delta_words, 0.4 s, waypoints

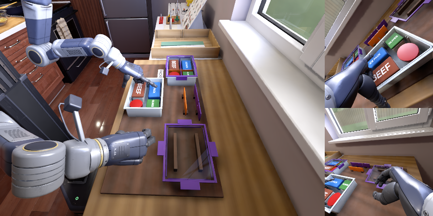R -80 367 257, 2 71 71, 100 0 -4, 20, tips 15 29 125, 23 64 125, 6 64 125, -10 40 66, -22 39 60. L -140 460 600, -3 99 14, -100 -3 4, 96, tips 11 18 120, 27 -144 97, 6 -43 74, -10 -40 66, -22 -39 60. Base. Camera 513, -2 71 70, 100 3 0

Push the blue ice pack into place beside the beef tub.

R right 0t500500499i500500500m500500500r500500500l500500500 L left 11 up 9 away 2 tipaway 1 ccw 1 tipleft 8 close 1t500500500i500500500m500500500r500500499l500500500 B500500500
